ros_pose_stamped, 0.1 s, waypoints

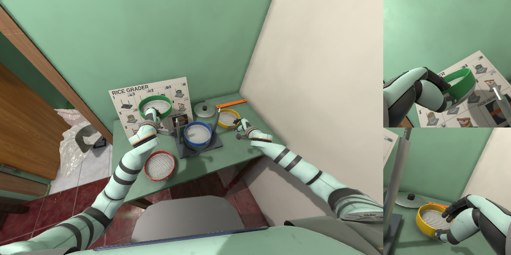R 517 -296 107, 47 31 -83, 87 -33 36, 26, tips 12 20 104, 18 59 106, 3 58 105. L 491 98 248, 57 -18 -81, -81 -30 -50, 0, tips 13 -31 104, 18 -45 105, 3 -43 104. Base. Head -5 49. Camera 94 -8 672, 61 -6 -79, -9 -100 0
right_pose: {position: {x: 0.5172, y: -0.2959, z: 0.1066}, orientation: {x: 0.762, y: 0.577, z: 0.293, w: 0.017}}
right_gripper: {position: 0.0258}
right_thumb: {thumb_x: 0.0124, thumb_y: 0.0201, thumb_z: 0.1042}
right_index: {index_x: 0.0181, index_y: 0.0586, index_z: 0.1056}
right_middle: {middle_x: 0.0032, middle_y: 0.0584, middle_z: 0.1051}
left_pose: {position: {x: 0.4912, y: 0.0978, z: 0.2479}, orientation: {x: -0.751, y: 0.582, z: -0.292, w: 0.109}}
left_gripper: {position: 0.0001}
left_thumb: {thumb_x: 0.0131, thumb_y: -0.0311, thumb_z: 0.1035}
left_index: {index_x: 0.0183, index_y: -0.0448, index_z: 0.1049}
left_middle: {middle_x: 0.0034, middle_y: -0.0428, middle_z: 0.1040}
base: {forward: 0.0000, left: 0.0000, turn_left: 0.000}
head: {pan: -0.095, tilt: 0.864}

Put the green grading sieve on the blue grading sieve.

right_pose: {position: {x: 0.5167, y: -0.2958, z: 0.1061}, orientation: {x: 0.763, y: 0.577, z: 0.290, w: 0.015}}
right_gripper: {position: 0.0253}
right_thumb: {thumb_x: 0.0126, thumb_y: 0.0201, thumb_z: 0.1042}
right_index: {index_x: 0.0180, index_y: 0.0587, index_z: 0.1055}
right_middle: {middle_x: 0.0032, middle_y: 0.0582, middle_z: 0.1050}
left_pose: {position: {x: 0.5171, y: -0.0141, z: 0.2549}, orientation: {x: -0.715, y: 0.631, z: -0.291, w: 0.076}}
left_gripper: {position: 0.0005}
left_thumb: {thumb_x: 0.0136, thumb_y: -0.0436, thumb_z: 0.0988}
left_index: {index_x: 0.0174, index_y: -0.0366, index_z: 0.1011}
left_middle: {middle_x: 0.0035, middle_y: -0.0408, middle_z: 0.1030}
base: {forward: 0.0001, left: 0.0008, turn_left: -0.001}
head: {pan: -0.087, tilt: 0.866}
